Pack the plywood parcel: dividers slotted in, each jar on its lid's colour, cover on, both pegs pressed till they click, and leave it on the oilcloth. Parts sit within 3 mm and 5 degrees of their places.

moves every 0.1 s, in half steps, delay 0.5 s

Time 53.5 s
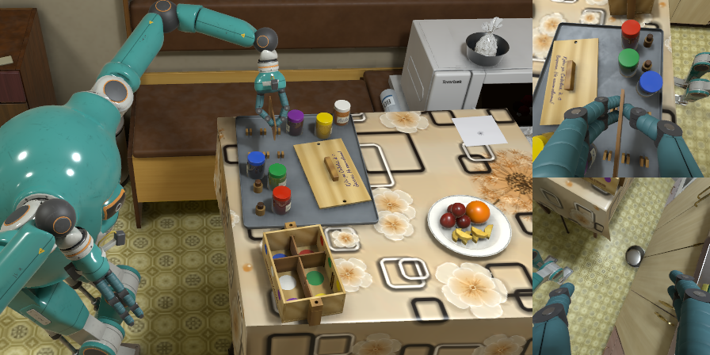C545 R437803461539592493552472419126t500425646i512574647m488574647e368790424 L520840648515586451402508484000t500508644i512493646m488493646e438783693

Re507502499 Le501508504
L499504498
hold
L500494500
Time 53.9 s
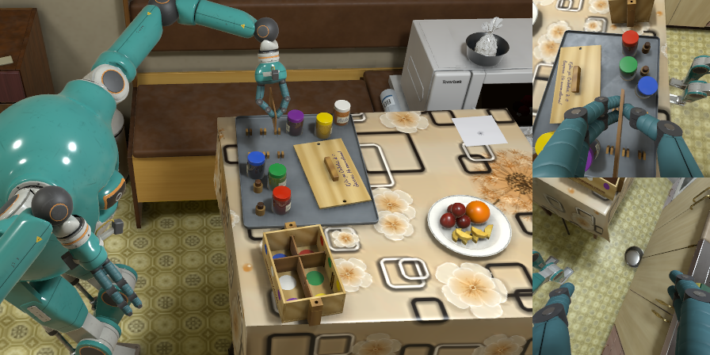C545 R437796461539592493552472419126t500425646i512574647m488574647e368783423 L520833648514586451402507484000t500508644i512493646m488493646e439779693

B502501498
B511505488
B526510473
B539514459
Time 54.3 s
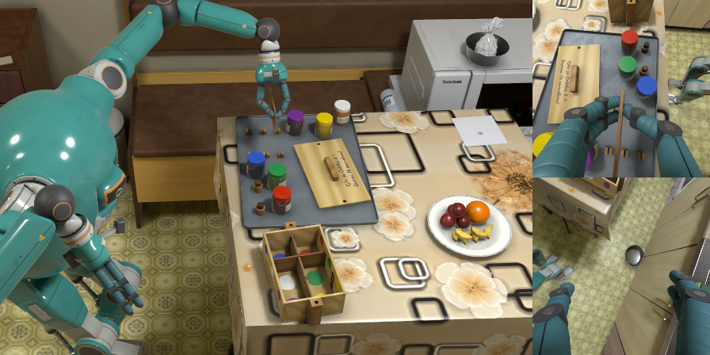C545 R437796461538592493552473419126t500425646i512574647m488574647e369784423 L520834648513586451401506484000t500508644i512493646m488493646e439780693

B546516452
B546516453
B538513461
B523508475
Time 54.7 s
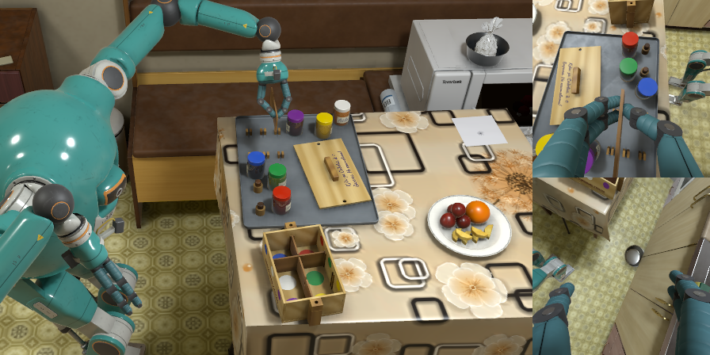C545 R437796461538592493550472418126t500425646i512574647m488574647e369784425 L524833646513586451401507486000t500508644i512493646m488493646e449780692

B508503491
hold
hold
hold
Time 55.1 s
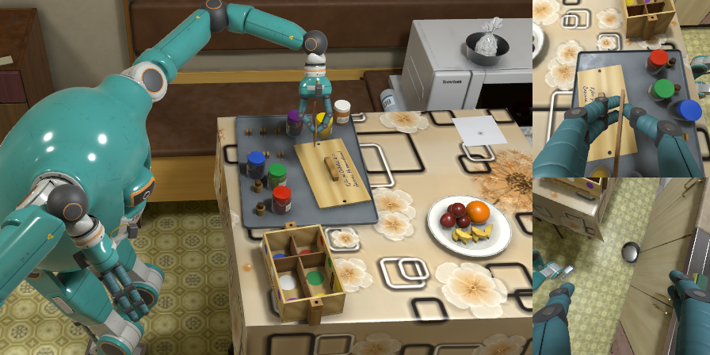C545 R444796458536592487539473412126t500425646i512574647m488574647e370784431 L556834628505586450400506500000t500508644i512493646m488493646e486780685

hold
hold
hold
L496498482500492500500
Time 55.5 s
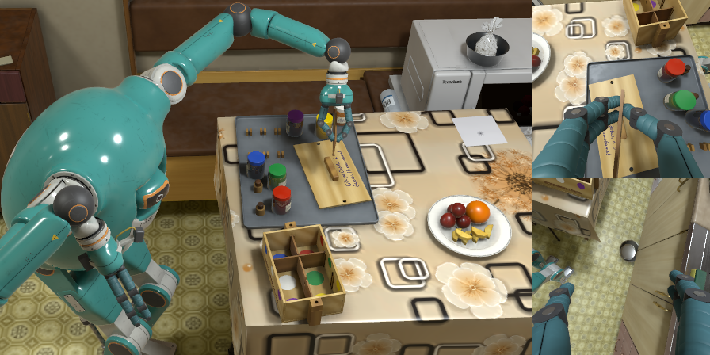C545 R443796457536592486536473411126t500425646i512574647m488574647e370784432 L560833624504586450400506503000t500508644i512493646m488493646e490780684

L496500462500482500500
L493500447500472500500
L491498433500464500500
L490498426502462499500
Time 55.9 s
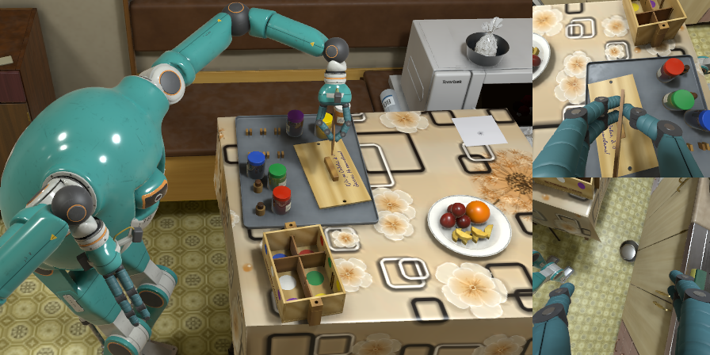C545 R444796457536592486536473411126t500425646i512574647m488574647e370784432 L561834624504586450400506503000t500508644i512493646m488493646e490780684

L490500423502462499500
L490500423500460500500
L490498423497460500500
L490498423499460498500
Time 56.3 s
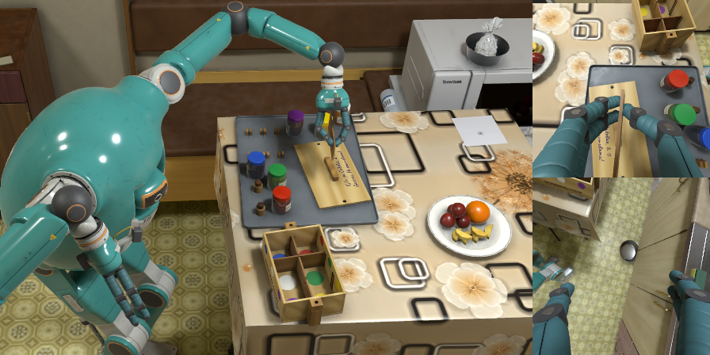C545 R444796457536592486536473411126t500425646i512574647m488574647e370784432 L560834613514586451402506483000t500508644i512493646m488493646e490779684

L490498423500460500500
L490500423500460500500
L492500425500462500500e557524434
L493498424500462500500
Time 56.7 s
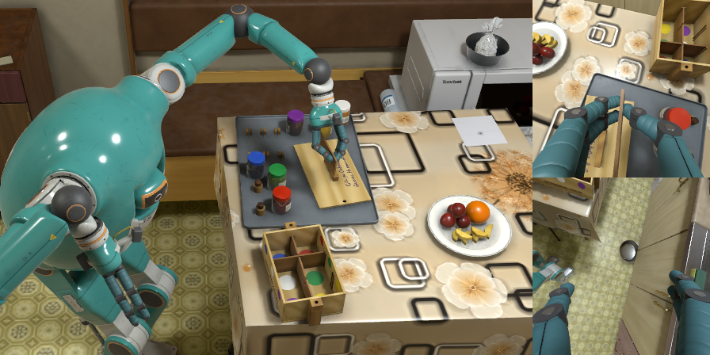C545 R444796457536592486536473411126t500425646i512574647m488574647e370784432 L558834598526586457409507459000t500508644i512493646m488493646e495782680

L493498424500460500500
L490498423500460500500
L490498423500460500500
L490498423500460500500
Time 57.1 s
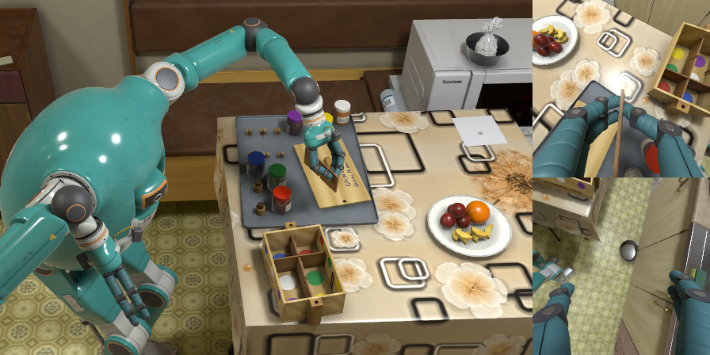C545 R444796457536592486536473411126t500425646i512574647m488574647e370784432 L556833579539586467427507432000t500508644i512493646m488493646e507788669

L490500423500460500500
L492500422500462500500
L492498422500462500500
L493498424500462500500e507488387
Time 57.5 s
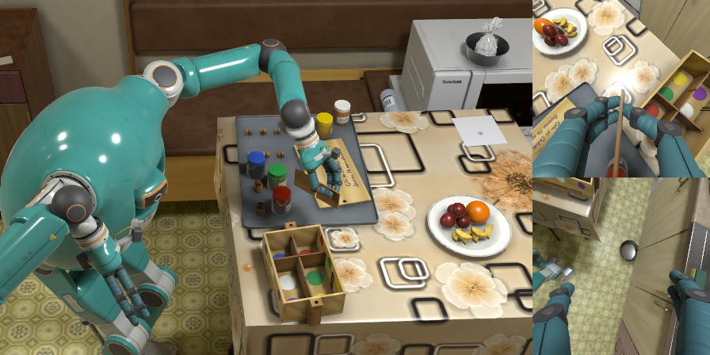C545 R444796457536592486536473411126t500425646i512574647m488574647e370783432 L554833563547586480450507413000t500508644i512493646m488493646e519793648

L492500425500462500500e498470392
L492502432500462500500e490460398
L493502437500462500500e484456403
L494510441500464500500e478470405
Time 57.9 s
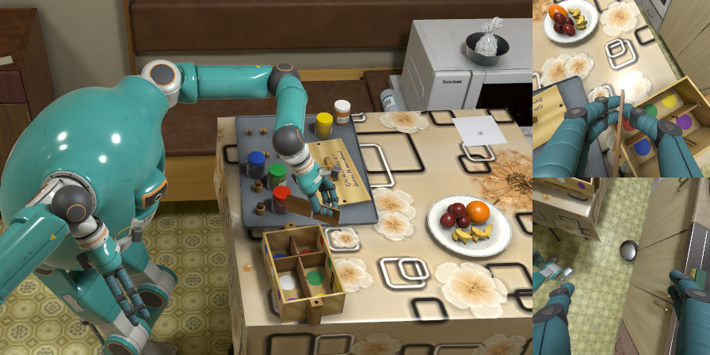C545 R444796457536592486536473411126t500425646i512574647m488574647e370783432 L552833546550586495478507403000t500508644i512493646m488493646e524795623

L495514445500468500500e474490416
L497522467500478500500
L500528490500486500500
L501524502
